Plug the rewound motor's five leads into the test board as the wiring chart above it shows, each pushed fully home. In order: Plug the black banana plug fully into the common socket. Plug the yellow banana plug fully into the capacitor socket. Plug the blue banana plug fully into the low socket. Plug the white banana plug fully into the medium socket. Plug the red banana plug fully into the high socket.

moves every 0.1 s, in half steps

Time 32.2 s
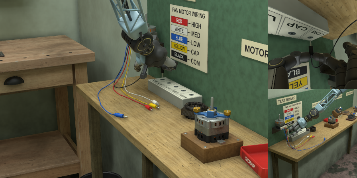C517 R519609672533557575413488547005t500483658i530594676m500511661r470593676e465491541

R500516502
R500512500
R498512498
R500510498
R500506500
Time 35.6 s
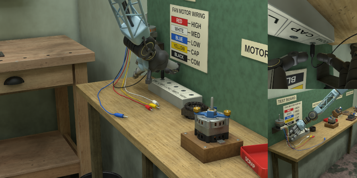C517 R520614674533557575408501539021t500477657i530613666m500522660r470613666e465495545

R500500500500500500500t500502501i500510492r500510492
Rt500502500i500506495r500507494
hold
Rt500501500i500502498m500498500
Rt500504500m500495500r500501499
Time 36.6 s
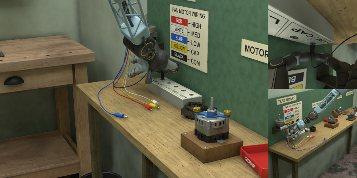C517 R520614674533557575408501539006t500483658i530624657m500513661r470624657e465495544

R500512498t500501498i500499501m500496497
R500516498t500506496i500494505m500488493r500494505
R498520498t500509494i500493506m500481489r500493506
R498526500t500511494i500492506m500480489r500492506
R500526500i500492506r500492506
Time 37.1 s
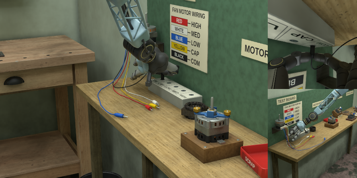C517 R520616674533557575408501539005t500484657i530617663m500513659r470617663e465498544

R498528498i500492506r500492506
R498530498i500492505r500492505
Ri500492505r500492505
Ri500492505r500492505
Ri500492505r500492505
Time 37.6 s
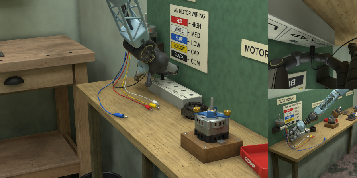C517 R520616674533557575408502539005t500485656i530605671m500513659r470605671e465498545

R498528498i500492505r500492505
R498520498i500493503r500493503
R498510498
R498504498
R498500498i500498501r500498501
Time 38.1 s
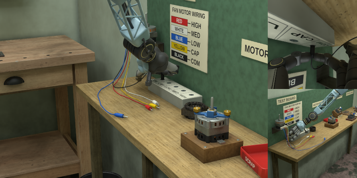C517 R520615674533557575408501539004t500484657i530596675m500512659r470596675e465496545

R500500498
R500500498
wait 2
R501500496t500506497m500490495
Rt500500499m500499500
R499500496t500499500m500501500
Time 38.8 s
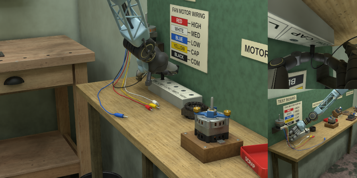C517 R520615674533557575408501539005t500484657i530595676m500512660r470595676e465497544

R499500494
R496498487t500499500m500500499
R491496479t500498500m500500499
R486490468t500495500i500506497m500505500r500506497e495494465
R485484464t500492500i500516491m500509500r500516491
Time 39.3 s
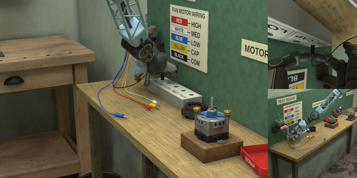C517 R518614669533557575408501540010t500482657i530596676m500515660r470596676e464494540

R487472462495498493500t500489500i500517491m500511500r500520489
R498460459490498484500t500488501i500516490m500512500r500519488e511410512
R515450450487500478500t500492501i500515489r500514490
R531444436483500473500i500512491
R546442428482498471500e499396520
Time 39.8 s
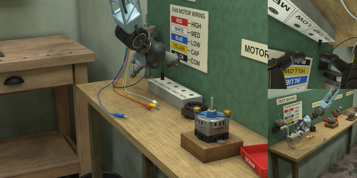C517 R520603655542558570410519538036t500469658i530621660m500529660r470620661e466471541

R553448427482498473500t500499500i500504497r500505496e495418509
R556462431482500471500e495432520
R553476441480500469500e499450536
R535490463483500473500
R519504482487502480500i500501499
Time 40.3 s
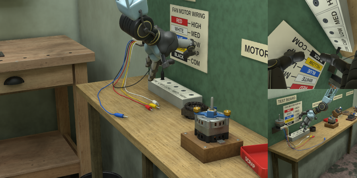C517 R534594638556556562418548531038t500468658i530623658m500530660r470625657e465456547

R507506493491502489500
hold
Ri500502498
R498502502
hold
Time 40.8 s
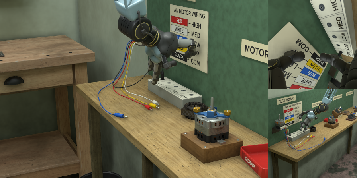C517 R535594637559555559421553530038t500468658i530623659m500530660r470625657e465455551

hold
Ri500503497
R498502500
hold
R500500502
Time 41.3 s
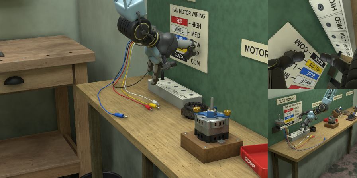C517 R535595638559555559421553530038t500468658i530622659m500530660r470625657e465455551

hold
hold
R498514500
R496530499502500498500
R496542499e506544497
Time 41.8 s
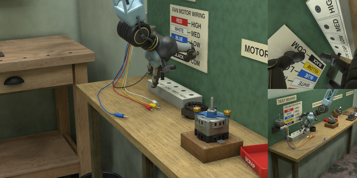C517 R534599638559554559421553531038t500468658i530622659m500530660r470625657e466458552

R498548498e506548499
R500544498e504542499
R498540500e504536503
R500528500e502526500
R498520500e500516498
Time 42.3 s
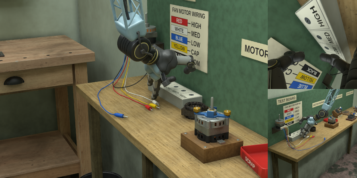C517 R534609637559554560421553531038t500468658i530622659m500530660r470625657e467469552

R487510494e500506498
R477502491i500502498e499494494
R471502488e499494494
R471502488e499494494
R471502488e499494494
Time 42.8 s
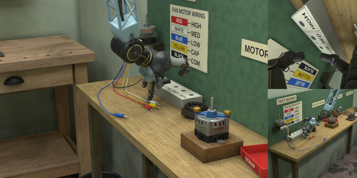C517 R528610635559554559421552531038t500468658i530620661m500530660r470625657e467468550

R471502490e499496494
R469500488i500506495e499496494
R473498488i500506494e499492496
R485490494i500506494e498486498
R498478500i500506494e498478500
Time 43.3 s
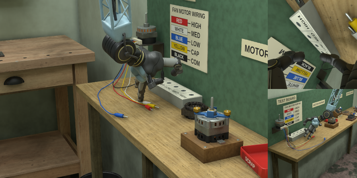C517 R523608632559554559421553531038t500468658i530625656m500530660r470625657e467466548

R504464503i500502498e496468497
R502460502i500499501e495462495
R500474500
hold
R500500500i500499501
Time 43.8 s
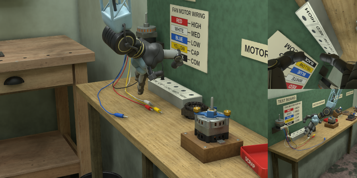C517 R523602632559554559421553531038t500468658i530625656m500530660r470625657e466459548

hold
hold
hold
R500498500
R500498498
R500498498
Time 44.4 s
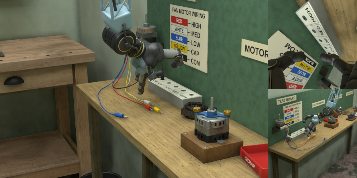C517 R523602632559554560421553531038t500468658i530625657m500530660r470625657e466459548

hold
hold
R498496498493496505500
R498492498484492510500
R496488497480488515500
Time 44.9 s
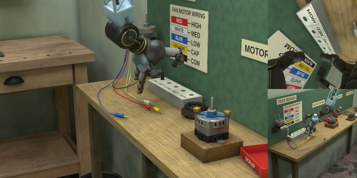C517 R523601632554561558417551524038t500468658i530625657m500530660r470625657e465455550

R494488497475486519500
R495488495473484520500
R493490495471484520500e489452521
R491492495471484518500e491460521
R491492495471482516500
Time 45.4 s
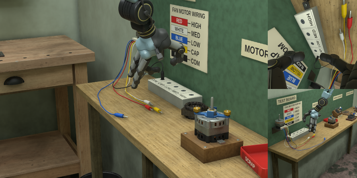C517 R520599630534582546408539499038t500468658i530625657m500530660r470625657e463441556

R489496494470482516500
R489498494470484516500
R487502494470484514500
R485504492470482514500
R485506494470482512500
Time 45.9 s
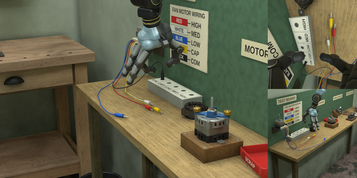C517 R516599627517595526406523475038t500468658i530625657m500530660r470625657e461436564

R485508494468482510500
R480512495468482510500
R481514493469482508500
R481516491469480506500
R481518491469480502500
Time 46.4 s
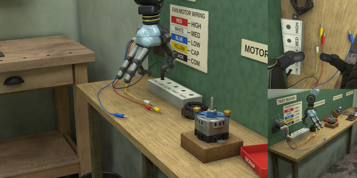C517 R511602624508600500412507454038t500468658i530625657m500530660r470625657e460437580

R479522493470480500500
R479522493470478498500
R479524491470476496500
R481526491471476494500
R481528491471476492500
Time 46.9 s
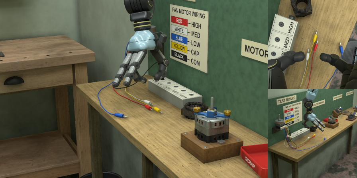C517 R506609621514596476423495436038t500468658i530625657m500530660r470625657e456439603

R483528492473476488500
R487528490476476485500
R489526490478474483500
R491526491480474481500e441540619
R495524491482476481500e438540609
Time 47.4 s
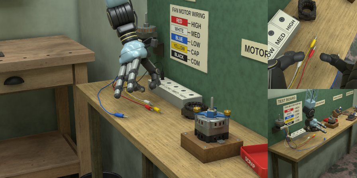C517 R504615618535586463439491421038t500468658i530625657m500530660r470625657e444446632

R497520492486480484500
R499514494490484486500e439542588
Re458526557
hold
hold
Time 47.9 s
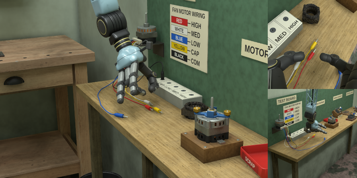C517 R505617618544581462446491417038t500468658i530625657m500530660r470625657e433454649

hold
hold
hold
R505508495t500504500m500497500
R510518489t500505500m500495500
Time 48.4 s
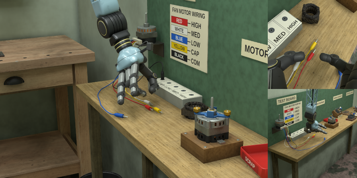C517 R505619617544581462446490417035t500470658i530625657m500528660r470625657e433455649

R514526488t500505500
R518528488m500495500
R516530484t500503500m500495500
R516530484m500495500
R514526488t500503500m500495500
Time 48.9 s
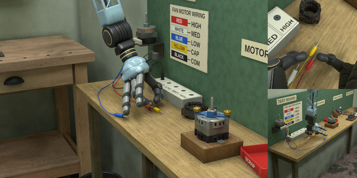C517 R510627613544581462445490417023t500474658i530625657m500521660r470625657e436463647

R511522491t500504500m500495500
R509520493t500504500m500495500
R505520495t500504499m500495500
R502512498t500504499m500495500
Rt500503501m500501500
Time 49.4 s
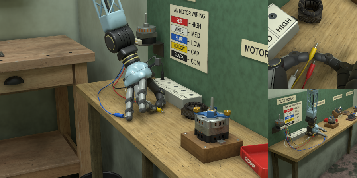C517 R512630612545581462446491417011t500480656i530625657m500514660r470625657e438468646

R498508498m500502500
Rt500503501
R497506495t500503501
R497502495t500504501
R499498496
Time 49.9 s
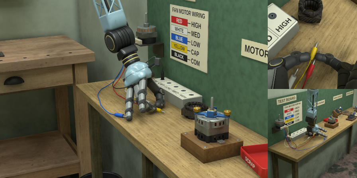C517 R511630612544581462446491417009t500484657i530625657m500517660r470625657e438468646

R498494498t500503501
R500486500t500503501
R500480502t500504500
R500476500t500504500
R498476498t500504500
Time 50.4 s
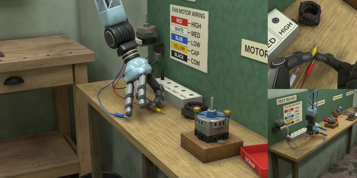C517 R511626612544581462446491417005t500488658i530625657m500517660r470625657e437464646

R500474500t500499500m500499500
R500474500t500503497i500497503m500491496r500497503
R500484500t500501500i500501500m500499500r500499500
Rt500502501m500497501
Rt500501501i500501499m500497502r500501499
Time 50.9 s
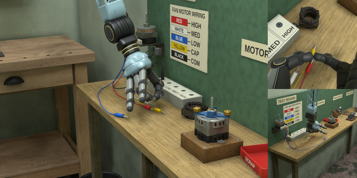C517 R511621612544581462446490417000t500490658i530625657m500513660r470620661e437459646

hold
R500502500m500495500
R500510500t500502499i500500499m500497498r500502498
R500520500i500498502m500497498r500498501
R500524500i500497503m500497498r500497503
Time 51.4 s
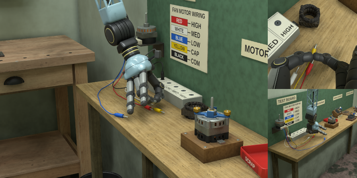C517 R511624612544581462446490417000t500490658i530620662m500510660r470619662e437461646

R500524500i500498502r500498502e499522504
R500524500i500498502e502520500
R498522500r500499501e502520500
R498514500e500512502
Rt500506497m500491496e500512502
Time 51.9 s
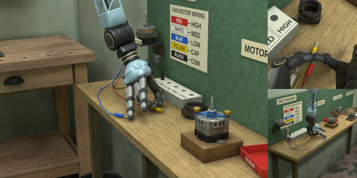C517 R511628612544581462445491417000t500491657i530617664m500510659r470617664e438466646

Rt500510495i500498501m500484491r500498501
Rt500512494i500495504m500480489r500495503
Rt500511494i500492505m500481489r500494504
Ri500493505r500496503
Rt500502497i500499500m500490493r500498502
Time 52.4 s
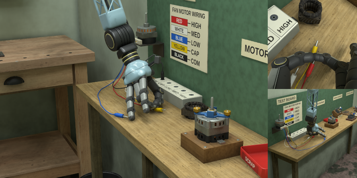C517 R511628612544581462446490417000t500493656i530609669m500509658r470614666e438466646

Rt500488501i500510493m500507499r500505496
Rt500481503i500513490m500519501
R500506498t500480505i500512490m500520503r500505496
Rt500479505r500509492
Rm500506501r500506495
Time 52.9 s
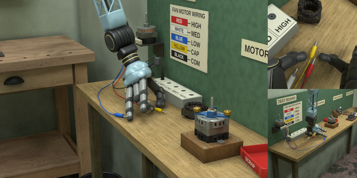C517 R511629612544581462445490417033t500472658i530620661m500528660r470622659e438467646

Ri500503497r500505495
Rr500502498
Ri500503497r500501499
Rt500498500i500503497
Rt500499500i500503497
Ri500503497
Rt500500499i500504497
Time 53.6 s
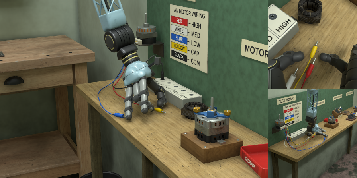C517 R511629612544581462446491417040t500466658i530616664m500529660r470625656e438467646

Rt500501500
R500498500
R497494504t500502500i500505496
R491484509i500505496
R484472512i500504496
